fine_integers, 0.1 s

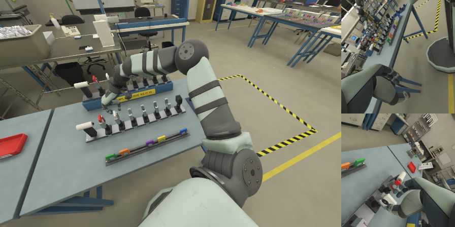R 579 -85 172, 1 -3 -100, 34 94 -2, 26, tips 13 20 104, 20 59 106, 5 59 105, -8 34 55. L 197 483 158, -8 9 -99, -61 79 12, 30, tips 13 -18 104, 17 -60 105, 3 -60 105, -11 -61 103. Base. Head -41 50. Camera 112 -48 603, 48 -42 -77, -66 -75 0
57864,-8468,17176,5317,30787,-432,2642,1266,1973,10444,1960,5874,10560,504,5877,10518,-827,3386,5526,19708,48284,15830,9954,-29236,-1750,2965,1277,-1800,10445,1747,-6017,10536,292,-6033,10549,-1093,-6113,10252,0,0,0,-7152,8796

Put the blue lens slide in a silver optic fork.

55171,-11004,17221,2833,31181,-347,2689,1268,1913,10437,1951,5900,10524,501,5885,10515,-830,3369,5547,19715,48216,15866,9956,-29239,-1769,2950,1209,-1781,10449,1744,-6043,10536,294,-6052,10555,-1090,-6066,10250,-8,-1,5,-7148,8796
